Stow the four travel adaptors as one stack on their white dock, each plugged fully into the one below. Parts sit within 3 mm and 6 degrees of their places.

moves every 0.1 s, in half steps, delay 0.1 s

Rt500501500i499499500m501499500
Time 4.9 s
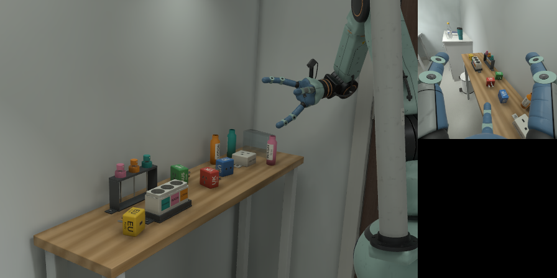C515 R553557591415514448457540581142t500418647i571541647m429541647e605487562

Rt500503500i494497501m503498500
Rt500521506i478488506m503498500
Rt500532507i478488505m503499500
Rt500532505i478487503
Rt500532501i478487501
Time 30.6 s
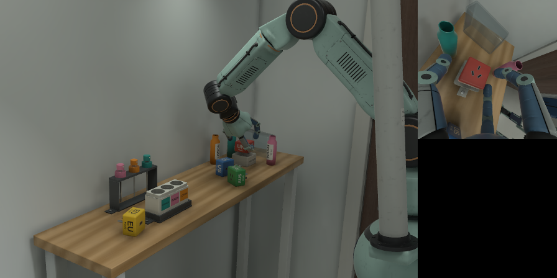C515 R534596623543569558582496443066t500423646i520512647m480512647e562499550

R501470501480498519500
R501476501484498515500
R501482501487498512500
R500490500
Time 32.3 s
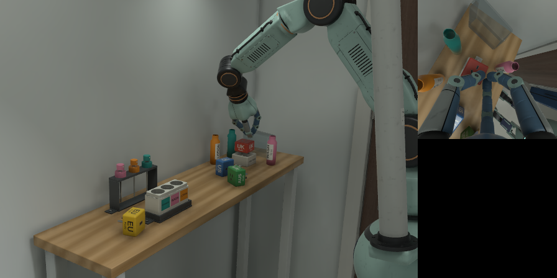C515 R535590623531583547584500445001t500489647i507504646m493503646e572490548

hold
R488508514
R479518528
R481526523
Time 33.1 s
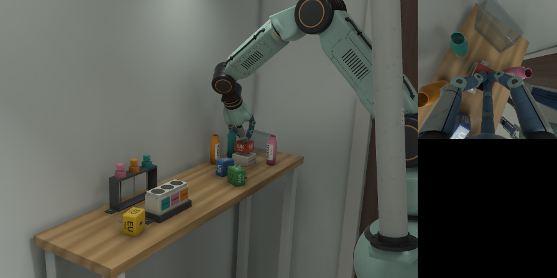C515 R531595627531583547583500445000t500492647i508504646m495504645e568496552

R501534501t500505498m499497501
R503536503t500506497m499496501
R504542502t500506498m497494502
R504544502m494492502
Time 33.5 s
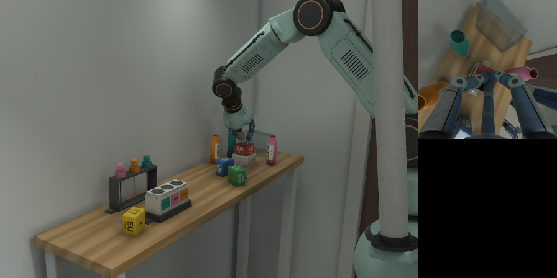C515 R531598628530582548584502445000t500494645i509505647m497505645e567497553

R506542500t500504499m491490503
hold
hold
R507518502
R506492500
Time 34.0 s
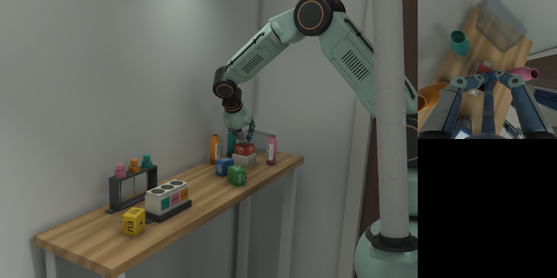C515 R531598628530582549584502445000t500494645i510505647m498504645e567497553

R502464496499506501500t500501500m496499500
R495446486503514506500t500502499
R488462473505524509500m502501498
R484490466507532510500m502499499
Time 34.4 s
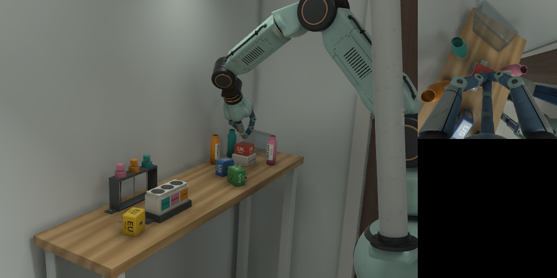C515 R530590626531583547579504439001t500493646i508504647m492504646e569494551

R483506464510534510500
R483510461510534510500
R483508458510534510500
R482506457511532509500
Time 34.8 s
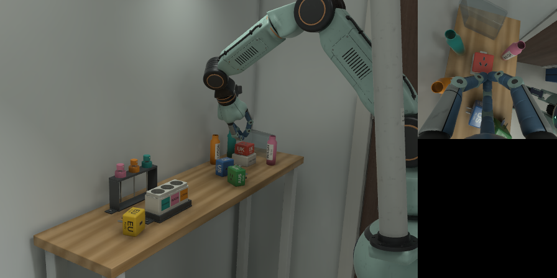C515 R527591617536582544561515422000t500493646i508504647m493504647e567494549

R482506457511532509500
R482504457512534510500
R482504457512534510500
R482504457511532509500
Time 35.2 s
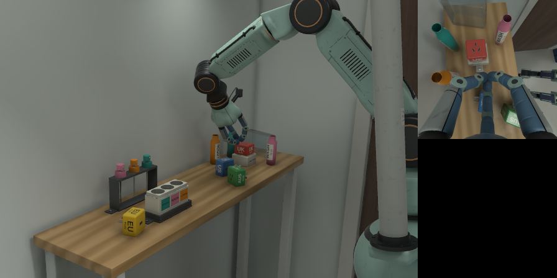C515 R523592608540581542538527411000t500493646i508504647m493504647e563496546

R482506457511532509500
R482508457511534509500
R484508457511534509500
R484506457510534510500
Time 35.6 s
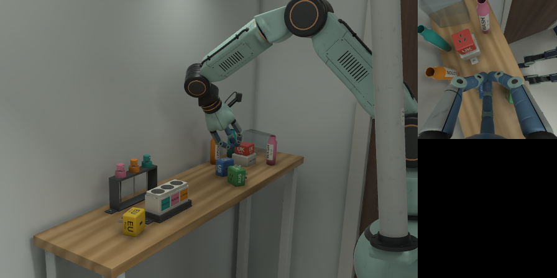C515 R519593598545581538513537408000t500493646i508504647m493504647e559497543

R484506460510534510500
R484504463511532509500
R486504464511532509500
R487502466510534510500
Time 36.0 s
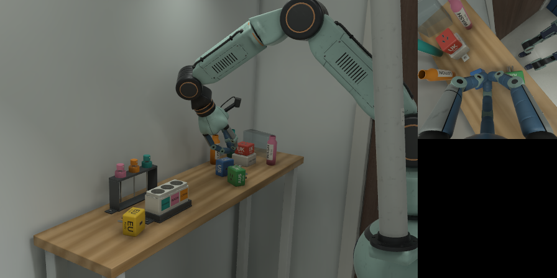C515 R516594589548581534487544411000t500493646i508504647m493504647e556499541

R488502470508532509500
R491506476508528509500
R496518484505520506500
R502526493503512503500
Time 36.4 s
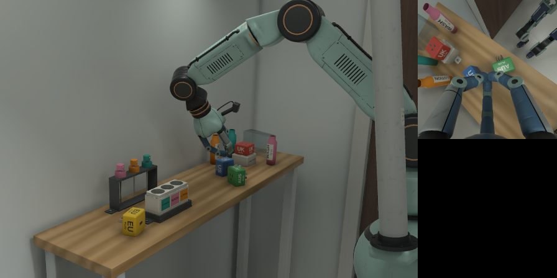C515 R514595583549583528465548420000t500493646i508504647m493504647e554500540

R503520497501506501500
hold
hold
hold
Rt500494500i509505499m496502500
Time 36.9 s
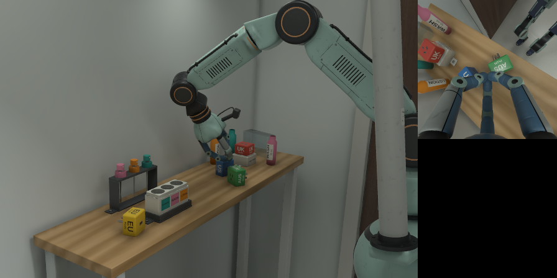C515 R514598582549583527461549422000t500493646i508504647m493504647e553502540

Ri509505500
Ri521512507m496502500
Ri520512506
Ri521512504
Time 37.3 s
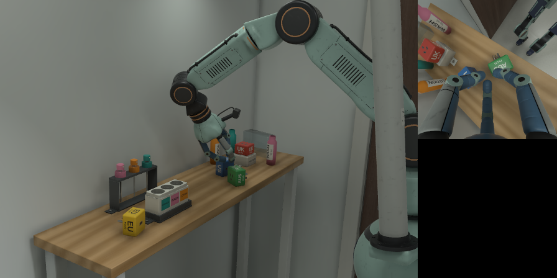C515 R514598582549583527461549422018t500487646i522513650m489506646e553502540

Ri520511501
Ri519511499
Ri518511498
Ri516510496
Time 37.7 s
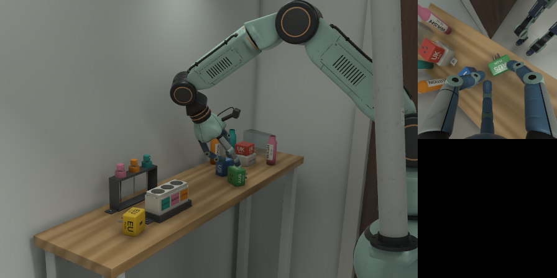C515 R514598582549583527461549422037t500487646i546526652m489507647e553502540

Ri516509495
hold
Ri507504498
R501502501i503502499
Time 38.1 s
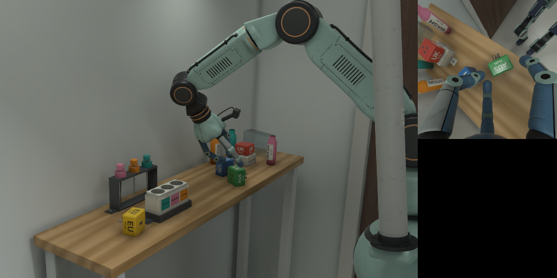C515 R514598582549583527461549422050t500487646i563536647m489507647e553502540

R506520503500502500500
R510538507
R511544509500502500500
R513540507
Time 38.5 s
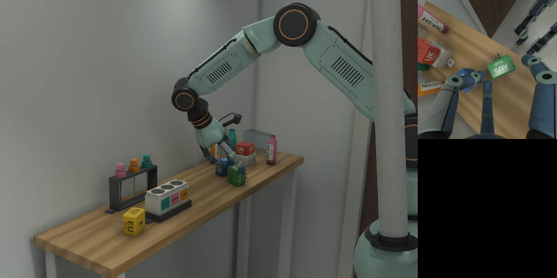C515 R516604583549583527460549422051t500487646i564537647m489507647e552503541

R511530503
R509522497
R506512497
hold
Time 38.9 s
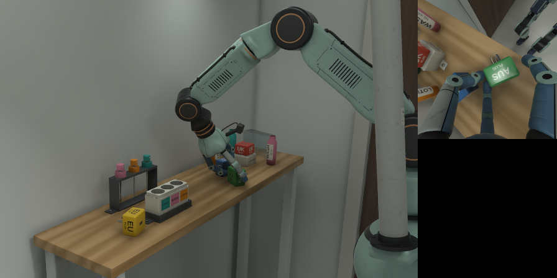C515 R518610584550583526460549422051t500487646i564537647m489507647e551505543

hold
Ri495497500
Ri488493503
Ri488493502
Ri488493502
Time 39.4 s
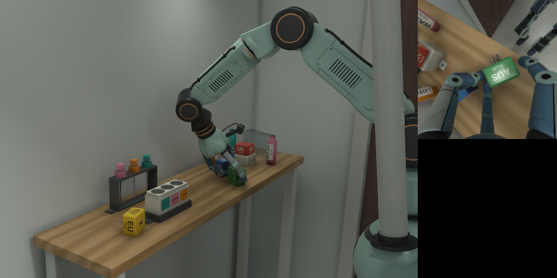C515 R518610584549583526460549422046t500487646i557533648m489507647e551505543

Ri492495500
Ri493496500
Ri494496499
Ri492495499m500501500
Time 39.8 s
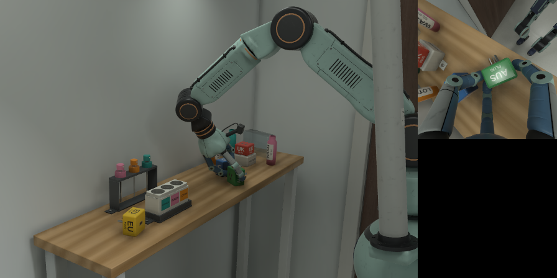C515 R518610584549583526460549422040t500486646i549528649m488506647e551505543

Ri491494499m501502500
Rt500501500i489493499
Ri488492500m503503500
Rt500502500m503504500
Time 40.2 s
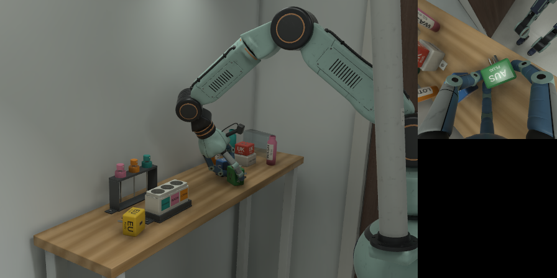C515 R518610584549583527460549422039t500486647i547527648m487506647e551505543

R500496500t500503500m504505500
R499474501501502501500
R500452503504506502500
R504442507510514507500
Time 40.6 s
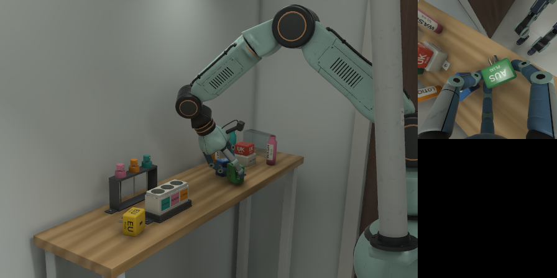C515 R518606584549583527459549423039t500487648i548527648m488508647e552504542

R508446512515522510500
R508456514519528512500
R508468514521528513500
R508476514521528513500
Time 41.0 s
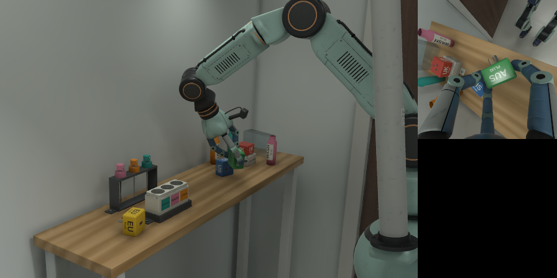C515 R519596587547584528442553438039t500487648i548527648m488508647e557498541

R509478516521528513500
R508482517521528513500
R508482517522528515500
R507484516522526515500
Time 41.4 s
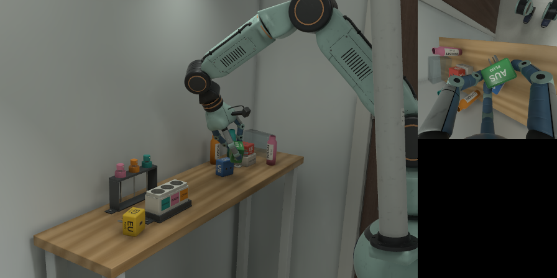C515 R521591590544584532426554461039t500487648i548527648m488508647e561495541

R508484517522526515500
R507484519521526516500
R505486520521526516500
R507488519522524515500
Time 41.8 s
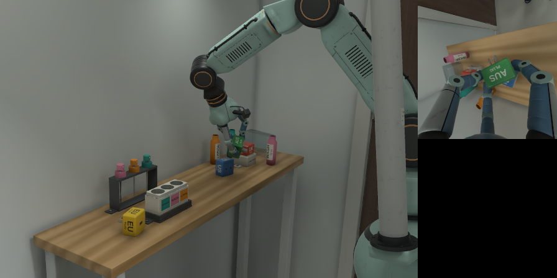C515 R522588594541583537414549485039t500487648i548527648m488508647e564492540

R506488521522524515500
R506490521524526516500
R508492520524526516500
R507492519522524518500
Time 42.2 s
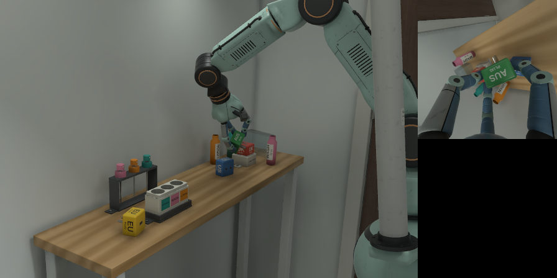C515 R524586599539581544408538510039t500487648i548527648m488508647e566490540

R507492519522524518500
R507494519521526516500
R507496519521526516500
R507498519524526516500
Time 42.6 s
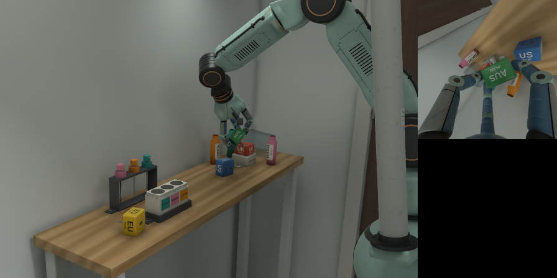C515 R525584603537579549408523533039t500487648i548527648m488508647e568489540

R508498517524524516500
R508500517522524518500
R508500517522526518500
R508500517521526516500
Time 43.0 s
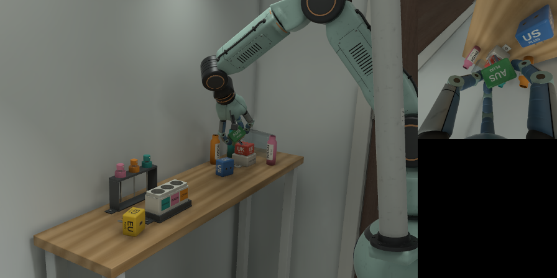C515 R526584608537575555415504552039t500487648i548527648m488508647e568489540

R508500517521524516500
R509502516522524518500
R509502516522524518500
R508500517522524518500
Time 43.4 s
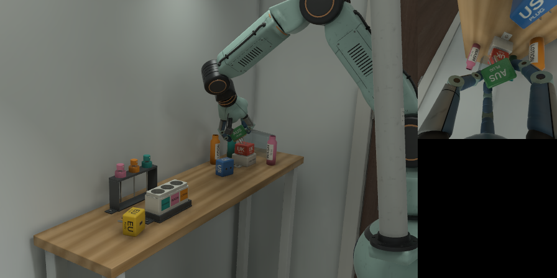C515 R528584611539570560427483566039t500487648i548527648m488508647e568490541

R508500517522526518500
R509500516522524518500
R509498519522524518500
R511496517522524518500
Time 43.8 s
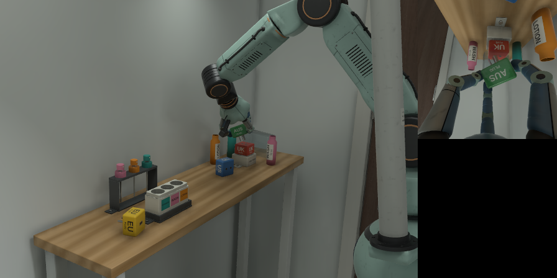C515 R530584615541565564444463574039t500487648i548527648m488508647e567491543

R511496517522524518500
R511498517522524518500
R511498517522522518500
R509500516521520516500
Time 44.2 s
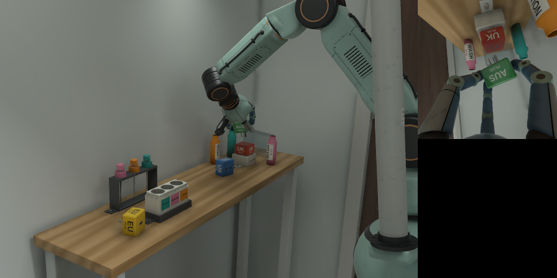C515 R533583619544560566465444575039t500487648i548527648m488508647e566493544

R508502514518518516500
R508510512515516513500
R505518509512512510500
R503524506
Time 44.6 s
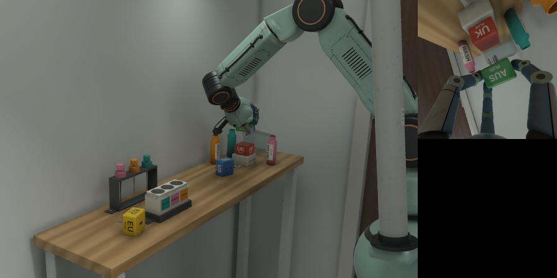C515 R535584622546557568481432570039t500487648i548527648m488508647e565494546

R501528501501502501500
R500518500
hold
hold
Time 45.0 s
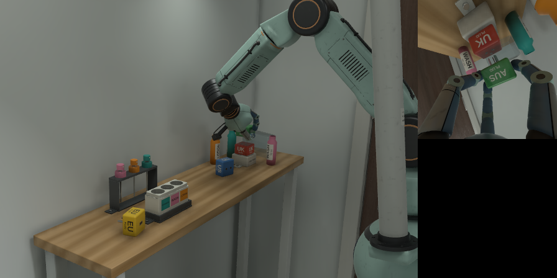C515 R535589623547556568483430570039t500487648i548527648m488508647e563497547

hold
hold
R499504499503502503500
R499508499503504506500
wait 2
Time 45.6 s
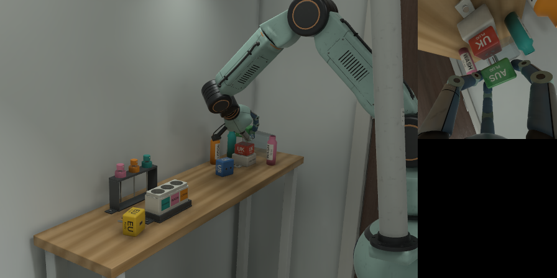C515 R535590623547557568486429569039t500487648i548527648m488508647e562497547

hold
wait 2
R500506500
R500512500
R500514500
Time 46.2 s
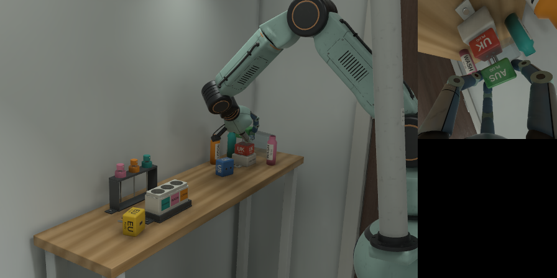C515 R535591623547557568486429569039t500487648i548527648m488508647e562497548

R500512500
R500514500
R500514500
hold
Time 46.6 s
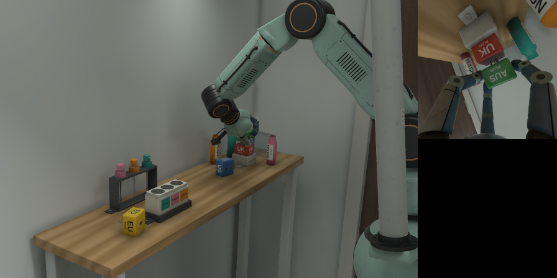C515 R535593623547557568486429569039t500487647i548528648m488508647e561499548

R499504501
hold
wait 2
Rt500494499i508505500m494503500
Ri512507498m495503499
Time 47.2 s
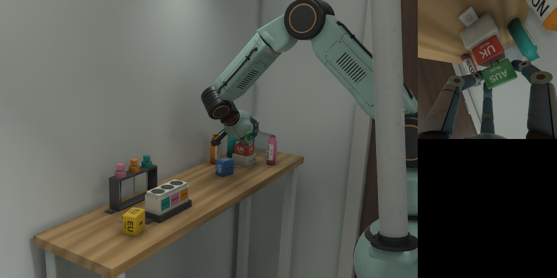C515 R535594623547557568486429569039t500487647i547528648m488508647e560499548

Rt500494498i512507498m495503499
Rt500492499i509505498m496502500
Rt500494501i505502500m498501501
Rt500497501i504502500
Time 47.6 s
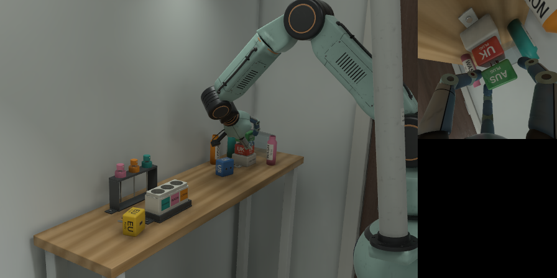C515 R535594623547557568486429569057t500480646i559535647m482511647e560499549

Ri504502500m499500500
hold
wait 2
R500494500493500504500
R501486501487500510500
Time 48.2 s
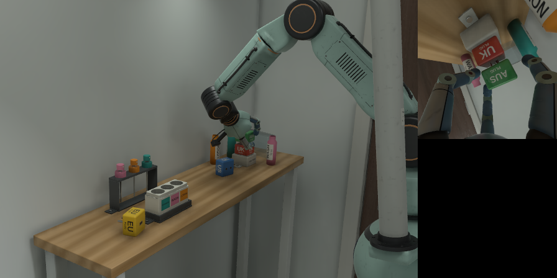C515 R535594623547557568486429569064t500477647i565538647m481512647e560499549

R503478500483500514500
R503472500477500516500
R501468501471498519500
R503466503470498520500
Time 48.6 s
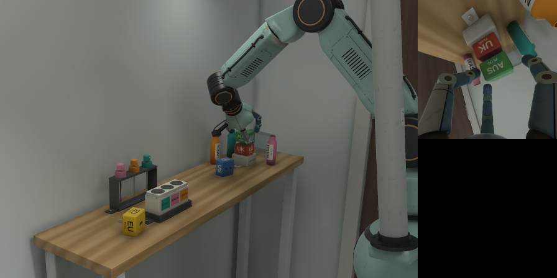C515 R535590623541569560492438578064t500477647i565538647m481512647e567494548

R503468503472500520500
R501472501474500519500
R501476501478498515500
R501482501486498511500
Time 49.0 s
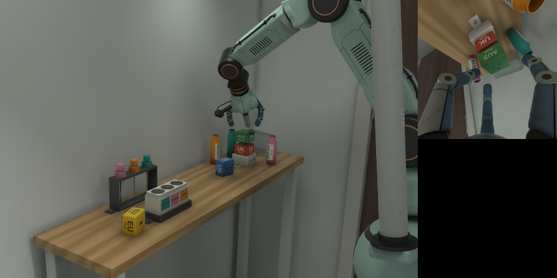C515 R535584622529585543499455589064t500477647i565538647m481512647e575488547

R501492501491500505500
hold
R500500500
hold
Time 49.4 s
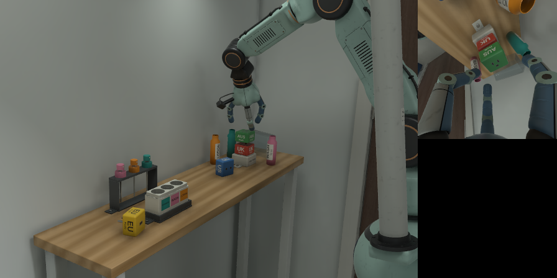C515 R535581623524590537501462592064t500477647i565538647m481512647e578487547

Rt500510500i494496500m508495500
Rt500515500i482489503m510494500
Rt500515499i479487503m511493499
Ri482490503m509495498
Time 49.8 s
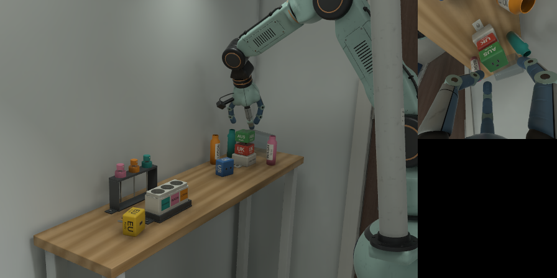C515 R535581622524590537501462592044t500488647i554531649m487508647e578487547

Ri484491501
Ri485491501m503498499
Ri485491500
Ri485492499
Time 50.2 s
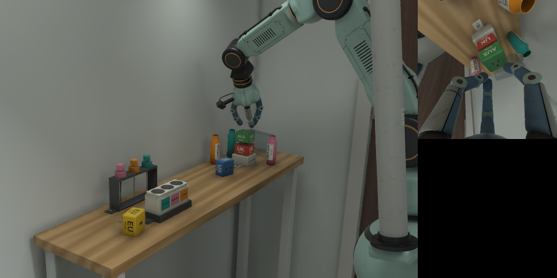C515 R535581622524590537501462592021t500493646i534520651m493505646e578487547

Ri485492498
Ri485492498
Ri486492497
Ri487492496
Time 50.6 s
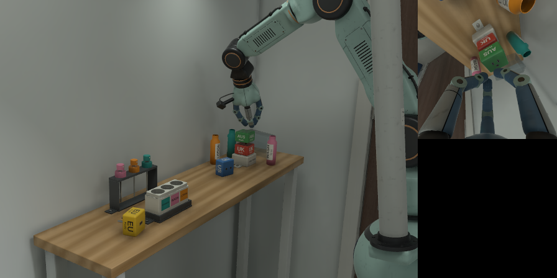C515 R535581622524590537501462592007t500493646i517510649m493505646e578487547

hold
hold
Ri497498499
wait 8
R488508514
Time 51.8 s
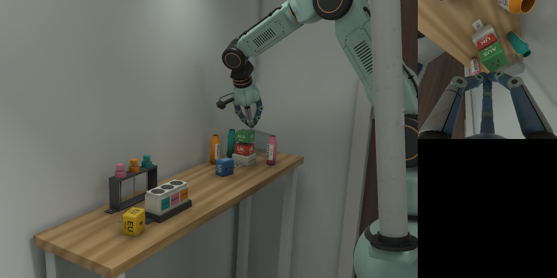C515 R535581622524590537501462592000t500493646i507504647m493504647e578487547

R477516528
R478524526
R487528518
R494528508
